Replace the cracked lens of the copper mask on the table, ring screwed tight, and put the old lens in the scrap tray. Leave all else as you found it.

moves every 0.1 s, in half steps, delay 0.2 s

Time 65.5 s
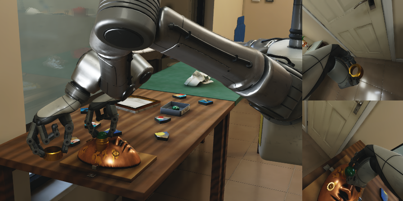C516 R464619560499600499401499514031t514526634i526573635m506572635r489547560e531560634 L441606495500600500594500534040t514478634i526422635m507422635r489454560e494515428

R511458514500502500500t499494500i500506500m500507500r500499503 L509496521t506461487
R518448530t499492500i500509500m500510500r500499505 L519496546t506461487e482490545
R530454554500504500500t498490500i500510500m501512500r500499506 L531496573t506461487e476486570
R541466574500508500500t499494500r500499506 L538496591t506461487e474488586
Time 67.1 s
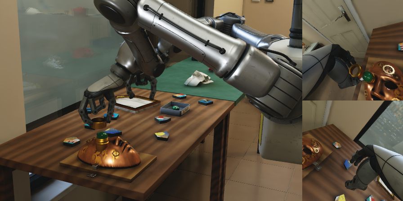C516 R494603617499600500406499534057t513514634i526587635m507588635r489543571e582546669 L462606555500600500594500534040t514478634i526422635m507422635r489454560e487511486

R541492572501508499500 Lt506461487
R530494549500506500500 Lt506461487
R515494524 Lt506461487
L502500496t506461487
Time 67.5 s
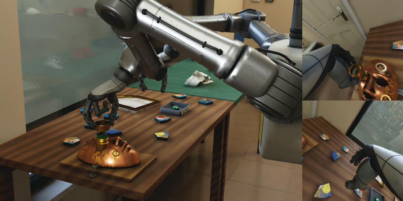C516 R504601636500600500409500541057t513514634i526587635m507588635r489543571e601543672 L464610559500600500594500534040t514478634i526422635m507422635r489454560e487514490

Lt506461487
Lt506461487
Lt506461487
R503498497 Lt506461487
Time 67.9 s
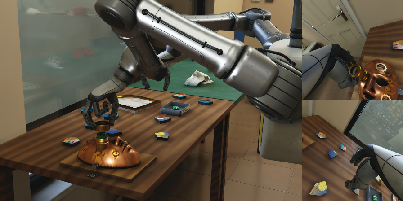C516 R505601640500600500409500542057t513514634i526587635m507588635r489543571e605542672 L464610559500600500594500534040t514478634i526422635m507422635r489454560e487514490

R502498496 Lt506461487
R502498493 Lt506461487
Lt506461487
Lt506461487
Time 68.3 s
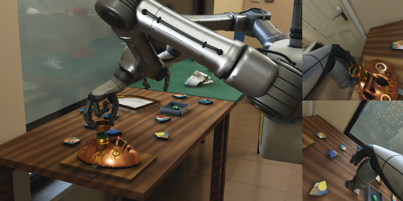C516 R506601640500600500409500542057t513514634i526587635m507588635r489543571e605542672 L464610559500600500594500534040t514478634i526422635m507422635r489454560e487514490

Lt506461487
Lt506461487
L501500499t506461487
L501508499t506461487
L502516496t506461487
L502522496t506461487
L500524497t506461487
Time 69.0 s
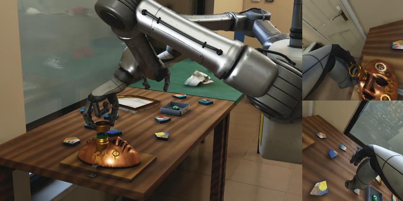C516 R506601639500600500409500542057t513514634i526587635m507588635r489543571e605542672 L464611559500600500594500534040t514478634i526422635m507422635r489454560e487515490

L500520497t506461487
L500514497t506461487
L501508499t506461487
L503504497500514500500t506461487e497504497
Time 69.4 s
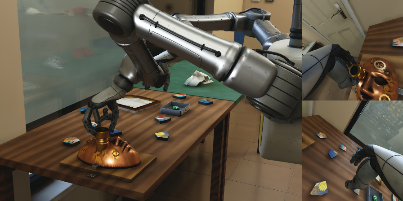C516 R506601639500600500409500542057t513514634i526587635m507588635r489543571e605542672 L464616559500600500594500534040t514478634i526422635m507422635r489454560e485518491

L500502497500556500500t506461487
L500502497501594499500t506461487e482502418
L502502496501610499500t506461487
L503502497501612499500t506461487e484516399
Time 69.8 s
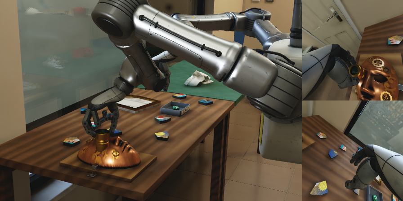C516 R506601639500600500409500542057t513514634i526587635m507588635r489543571e605542672 L464617559499600499599501517040t514478634i526422635m507423635r489454560e484519487

L503502497501612499500t506461487
L503502497501614499500t506461487
R501498499 L504504496501612499500t506461487e508484468
L506504497500612497500t506461487
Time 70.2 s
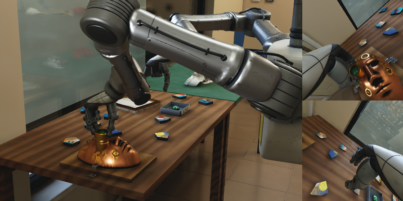C516 R505601639500600500409500542057t513514634i526587635m507588635r489543571e605542672 L463617559500600499579500439040t514478634i526422635m507422635r489454560e481520467

L504504499501612499500t506461487
L503500500503612500500t506462487e530458612
L503500500500612500500t506461487e506508594
L504500499499612499500t506461487e480554563
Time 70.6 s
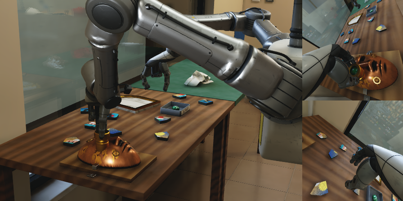C516 R506601639500600500409500542057t513514634i526587635m507588635r489543571e605542672 L463617559500600500508500400040t514478634i526422635m507422635r489454560e486510471

L504500496499614499500t506461487i497519495m499516495e465584544
L504502496497614500500t506460487e462604539
L504502496497612500500t506461486e468614547
L503502494497610500500t506461486e479612562
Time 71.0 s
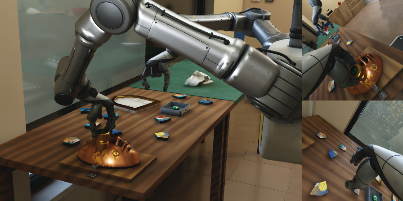C516 R505601639500600500409500542057t513514634i526587635m507588635r489543571e605542672 L464617560499600501431501427040t514479634i526422635m507423635r489454560e484517484

L502502496497610500500t506461486
L502502496497612500500t506461486
L502502496497612500500t506461487m501517494
L502502496499612501500t506461487
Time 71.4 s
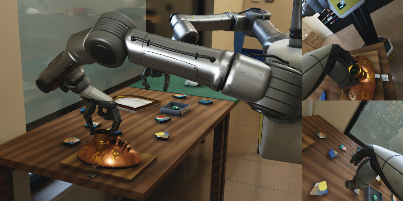C516 R506601640500600500409500542057t513514634i526587635m507588635r489543571e605542672 L464617559500600501400500502040t514478634i525422635m506423635r489454560e480537496

L502502496499612501500t506461486
L502502496499612501500t506461487
L502502496499612501500t506461487e534456539
L502502496499612501500t506461487
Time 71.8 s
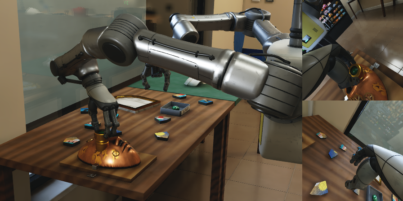C516 R506601639500600500409500542057t513514634i526587635m507588635r489543571e605542672 L464617559501600501434499575040t514479634i525422635m507423635r489454560e486537511

L502502496500612503500t506461487
L500502497500612503500t506461487
L500502497499612501500t506461487e517440483
L500502497500612500500t506461487
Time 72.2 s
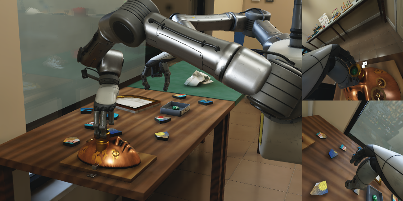C516 R506601639500600500409500542057t513514634i526587635m507588635r489543571e605542672 L464618559500600500511500599040t514479634i525422635m507423635r489454560e492525515

L500502497500612500500t506461487
L500502497500612500500t506461487e500456448
L501502499500612500500t506461487
L503502497500596500500t506461487
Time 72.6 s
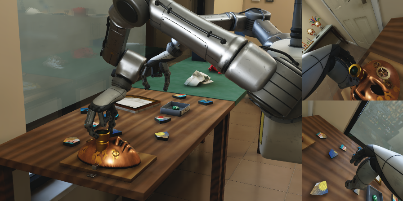C516 R506601639500600500409500542057t513514634i526587635m507588635r489543571e604542672 L464618559500600500581500558040t514479634i525422635m507423635r489454560e495512508

L503502497500556500500t506461487
L503502497501518499500t506461487
Lt506461487
Lt506461487
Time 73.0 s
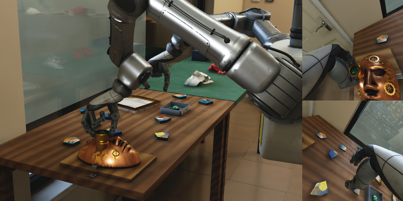C516 R505601639500600500409500542057t513514634i526587635m507588635r489543571e605542672 L464618559500600500600500497040t514478634i526422635m507423635r489454560e494506497

L503502497500500500500t504474493i498513497m500511497
Lt501494499i499503499m500503499
L503502497500498500500t500501500i500499500m500499500
L503502497501496499500
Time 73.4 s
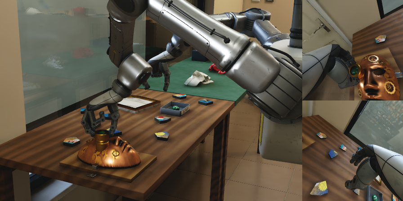C516 R506601639500600500409500542057t513514634i526587635m507588635r489543571e605542672 L464618559500600500600500495041t514478634i526422635m507422635r489454560e494506496

L503500497501492499500t500501500
L503500497500480500500i499500500m501500500
L503500497500458500500t499503500i500497500m500497500
L501500499500426500500t499507500i500492500m500493500r500502504e509524555
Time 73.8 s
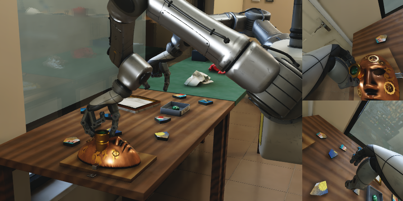C516 R505601639500600500409500542057t513514634i526587635m507588635r489543571e605542672 L464618559500600500600500498045t513481634i526419635m507420635r489454560e494506496

L500500497500400500500t499506500i500491500m499492500r500501506
L501500499500390500500t500502500i500496500m500496500r500501507
L501500499500390500500r500501506
L500500497500390500500i500503500m500501500r500501505e493564545
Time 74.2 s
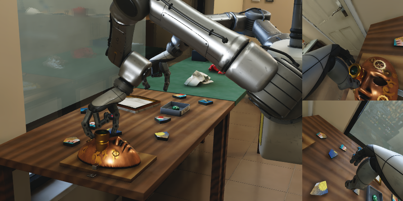C516 R506601639500600500409500542057t513514634i526587635m507588635r489543571e605542672 L464618559500600500588500547058t513486634i526412635m507413635r489455564e495511506

L500500497500390500500t500499500
L501498499501390499500
L502498496501390499500
L500500494500390500500
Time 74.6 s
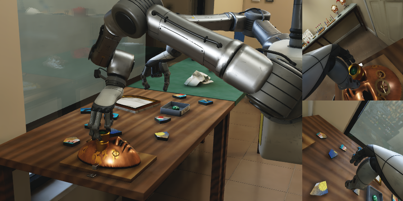C516 R505601639500600500409500542057t513514634i526587635m507588635r489543571e605542672 L464618559499600500524500597057t513486634i526413635m507413635r489456570e493523515

L499502496500390500500e473564487
L499500496501388499500
L502500496501388499500
L500500494501388499500
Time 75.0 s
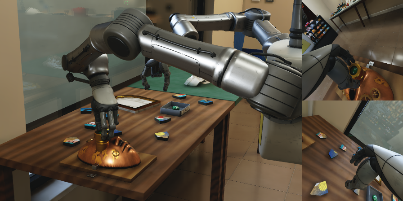C516 R505601639500600500409500542057t513514634i526587635m507588635r489543571e605542672 L464619559499600500445500583056t513485634i526413635m507413635r489456571e488536513

L500500494503390500500e468500423
L500498494503388500500
L502498496503388500500
L502498496503388500500
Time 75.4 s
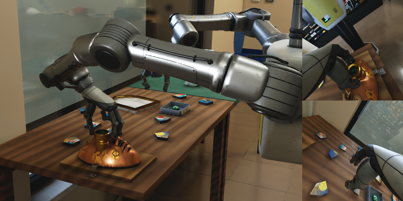C516 R505601639500600500409500542057t513514634i526587635m507588635r489543571e605542672 L464619559500600499401500516056t513485634i526413635m507413635r489456571e481539500

L499498496503388500500e494460401
L499496496503388500500
L502496496503388500500
L502498496504388502500
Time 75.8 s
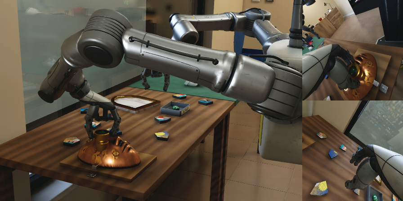C516 R505601639500600500409500542057t513514634i526587635m507588635r489543571e605542672 L464619559500600499422499437056t513485634i526413635m507413635r489456571e478532478

L502498496503388503500
L503496497501388501500
L501496499501390501500
L500496500500390503500e545428579
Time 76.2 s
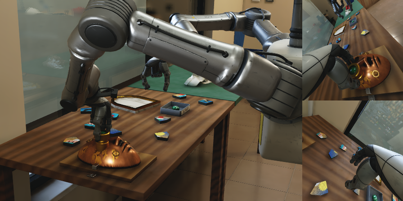C516 R506601639500600500409500542057t513514634i526587635m507588635r489543571e605542672 L464619559501600499495499400056t513485634i526413635m507413635r489456571e482519467

L499496499501388504500e539450582
L500498494498388504500e524482571
L500500492497388503500e503514561
L502502490497388503500e485542551
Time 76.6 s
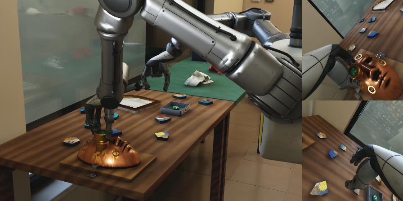C516 R506601640500600500409500542057t513514634i526587635m507588635r489543571e605542672 L464619560502600501570500429056t513485634i526413635m507413635r489456571e490505480

L506502492496404501500e483548549
L507500493496446501500e493528537
L504498496497482503500e500510520
hold
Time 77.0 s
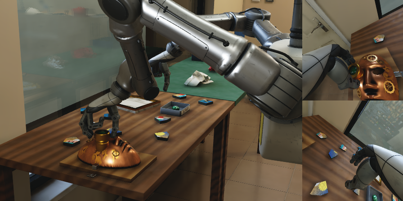C516 R505601639500600500409500542057t513514634i526587635m507588635r489543571e605542672 L463619559501600502600499501056t513485634i526413635m507413635r489456571e489511489

hold
hold
hold
L500498500
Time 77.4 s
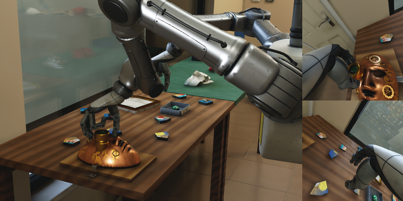C516 R506601639500600500409500542057t513514634i526587635m507588635r489543571e605542672 L464619559500600500600500509056t513485634i526413635m507413635r489456571e489511491

L499498499
L500498497
hold
hold
Lt500498500i500502500m500503500
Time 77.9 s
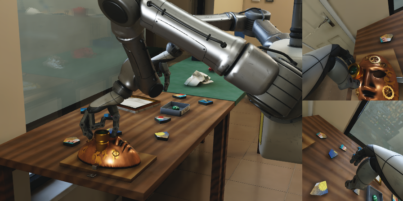C516 R506601639500600500409500542057t513514634i526587635m507588635r489543571e605542672 L464619559500600500600500508056t513485634i526413635m507413635r489456571e489512491

L501498499500502500500t501495500i500505500m500505500
Lm500505500
L500498497500504500500t501496500i500505500m500505500
L502498496500518500500t501496500i500504500m500505500
L502498496500536500500t500501500i500504500m500505500
